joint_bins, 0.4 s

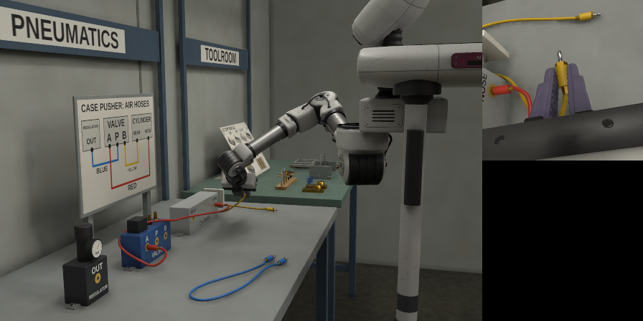R joints 71 114 -110 119 -117 99 136, 656 -299 98, 4 -80 -60, -100 -5 -1, 12. Torso joints 628. Base. Camera 131 1395 468, 30 -94 -14, -95 -30 -1

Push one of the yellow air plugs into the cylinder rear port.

144 121 145 158 95 114 98 0 127 128 128 128
